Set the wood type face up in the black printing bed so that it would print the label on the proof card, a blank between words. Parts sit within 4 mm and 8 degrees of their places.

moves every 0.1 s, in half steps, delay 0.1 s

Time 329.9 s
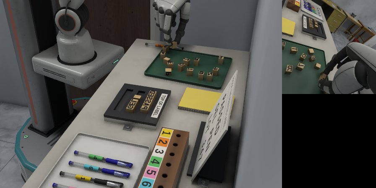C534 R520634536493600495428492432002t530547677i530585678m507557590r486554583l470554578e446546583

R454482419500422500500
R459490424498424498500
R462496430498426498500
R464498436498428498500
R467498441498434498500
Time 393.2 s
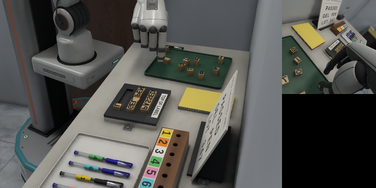C534 R508635509500600502490502400008t529544677i530588678m507557590r486554583l470554578e418543590

R524510550496558504500
R521508546498550504500
R516508536500540504500
R514508531502530504500
R508506519502516502500
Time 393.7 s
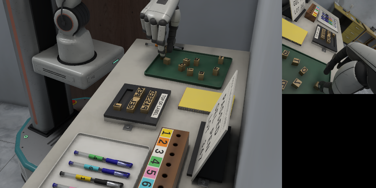C534 R513637521497600496443495418008t529544677i530588678m507557590r486554583l470554578e435544584

hold
R498500500504502500500
R498500500
hold
R498510500502500502500
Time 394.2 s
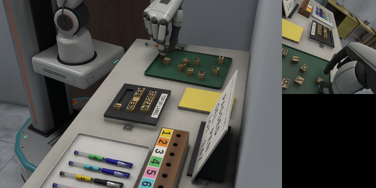C534 R515637523497600497437496423008t529544677i530588678m507557590r486554583l470554578e439544583

R498522500
R498528502
R496524502
R498516500
R498510498
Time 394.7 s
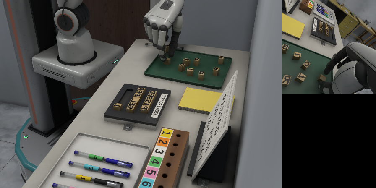C534 R514643524496600498437496423008t529544677i530588678m507557590r486554583l470554578e441545582

R498506498
R498502500
hold
R500500500
hold
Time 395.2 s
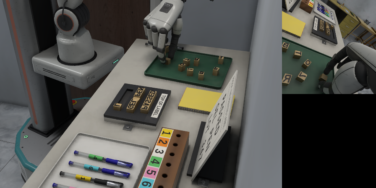C534 R514645524496600498437496423008t529544677i530588678m507557590r486554583l470554578e441545582

hold
Rt500506500i500494500
hold
hold
hold
Rt499503499i499498500
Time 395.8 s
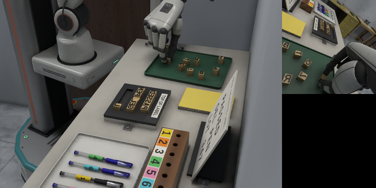C534 R514645524496600498437496423001t529548677i530583678m507557590r486554583l470554578e441545582

Rt499504499
Rt498505499i499497500
Ri499496499
Rt502504500i500495499
Rt502504499i500494498
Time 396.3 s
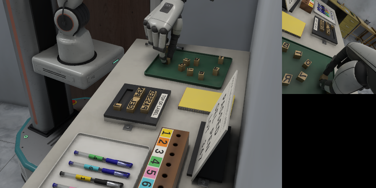C534 R514645524496600498437496423000t527549677i529583679m507557590r486554583l470554578e441545582

hold
hold
hold
hold
R496500498
hold
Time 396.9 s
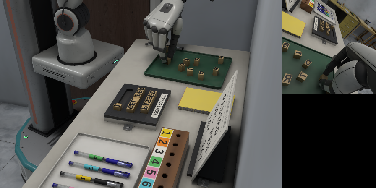C534 R514645524496600498437496423000t528549677i529582678m507557590r486554583l470554578e441545582

hold
hold
R498482500
R498464498
R492448487500498500500
R482442470500494500500
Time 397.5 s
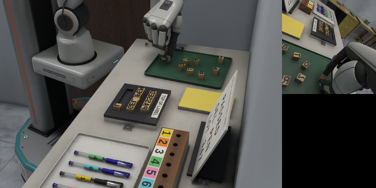C534 R514641524496600498437496423000t528549677i529582678m507557590r486554583l470554578e440545582

R463450442500488500500
R448466417500484500500
R443480404500482500500
R440490400498480500500
R440496402496480498500
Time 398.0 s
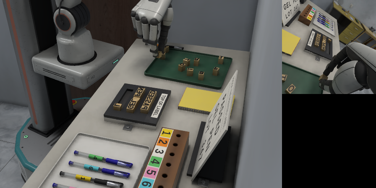C534 R504630506496600499446497416000t528549677i529582678m507557590r486554583l470554578e430543584

R440500400496478498500
R440502402496480500500
R440504402496482500500
R445508410496486498500
R452514419496490498500
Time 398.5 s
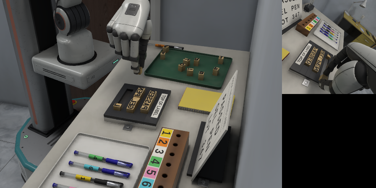C534 R488630479497600498464497407000t528549677i529582678m507557590r486554583l470554578e426543584

R465526442496494500500
R478534462496496500500
R490534483
R498528496
R500516502
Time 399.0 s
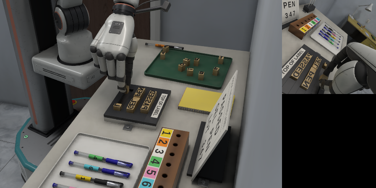C534 R480637465498600498469497405000t528549677i529582678m507557590r486554583l470554578e429543580

hold
hold
hold
R504500500498498504500
R506500497495496507500
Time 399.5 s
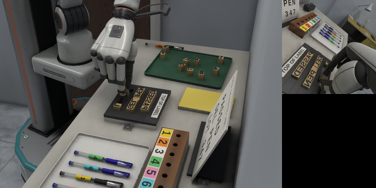C534 R480639465498600497469496405000t528549677i529582678m507557590r486554583l470554578e429543579

R504502498496496504500
R498504500
R496504500
R498502500
R498502500
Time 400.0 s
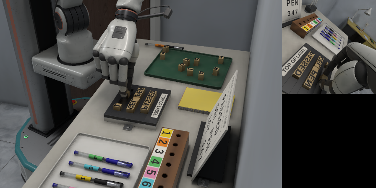C534 R480640464495600495472493404000t528549677i529582678m507557590r486554583l470554578e430544579

R500504500
R500506502
hold
R498502500
hold
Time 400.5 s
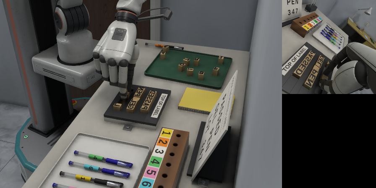C534 R481641464495600495471493404000t528549677i529582678m507557590r486554583l470554578e430544578

hold
hold
Rt504490500i500506500
Rt506487499i499506500
Rt508487499i499506500
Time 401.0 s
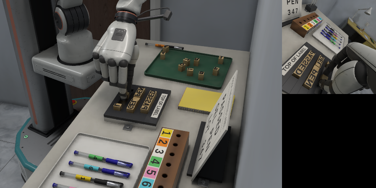C534 R480642464495600495472493404002t529547677i529583678m507557590r486554583l470554578e430544578

Rt500497500i500503500
Rt498504501i501501500
Rt495510501i501499500
hold
Rt498503500
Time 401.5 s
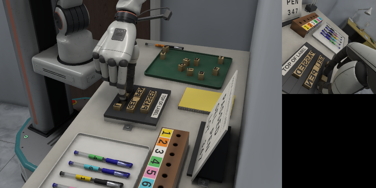C534 R480641464495600494472493404010t530542677i529588678m507557590r486554583l470554578e430544578

Rt500499500
hold
hold
R500490502
R500480502
R500468502
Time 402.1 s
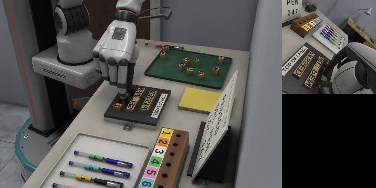C534 R481640464495600494472493404007t528544677i530588678m507557590r486554583l470554578e430544579

R502464504500492500500
R518466518500470500500
R532474533500448500500
R539484540500438500500
R539490540500436498500
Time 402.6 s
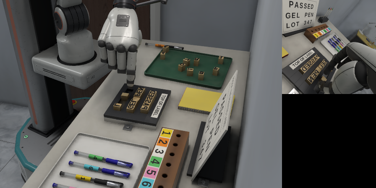C534 R486632469496600493499493400007t528544677i530588678m507557590r486554583l470554578e425543585

R539494538500438496500
R538496536502444496500
R538498536502448498500
R536498534502452496500
R536500534502454496500
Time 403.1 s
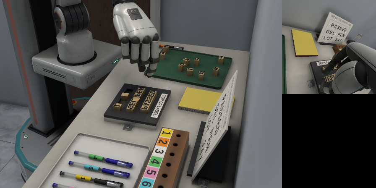C534 R496631479500600492550493414007t528544677i530587678m507557590r486554583l470554578e419543593

R536500534502454496500
R536500534502452498500
R534500532502452498500
R536500530504450496500
R536498530504446496500
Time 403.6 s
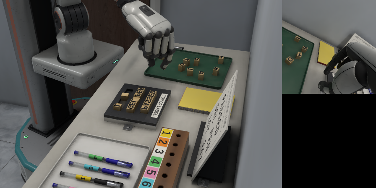C534 R506631488503600493582493444007t528544677i530587678m507557590r486554583l470554578e420543592

R534500530504440498500
R534502530504434498500
R538502534504426498500
R543502537504418498500
R545506537506418499500
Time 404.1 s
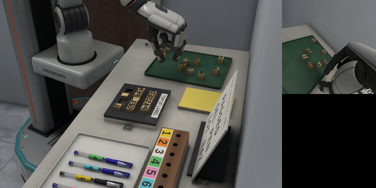C534 R517631497507600497600493503007t528544677i530587678m507557590r486554583l470554578e427543581

R545510539506420499500
R540514536506432499500
R534516530506444499500
R525518521504458502500
R516520516504470502500
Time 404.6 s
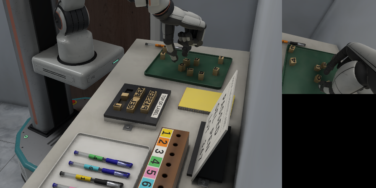C534 R527634506507600503578492562007t528544677i530587678m507557590r486554583l470554578e440548562

R507512509504486500500
R500504504
hold
hold
R498512502
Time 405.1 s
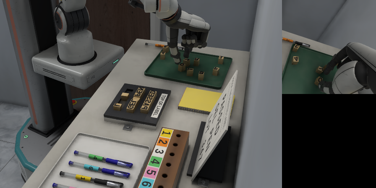C534 R529637508507600506572491569007t528544677i530587678m507557590r486554583l470554578e445551558

R496524502
R498526502
R498522502
R498516500
R498508500
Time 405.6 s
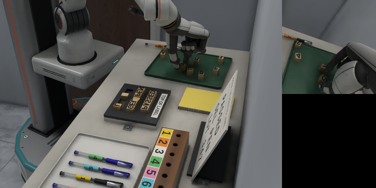C534 R529643508506600506572491569007t528544677i530587678m507557590r486554583l470554578e445551557

R498504500
hold
R498500502
hold
hold
hold
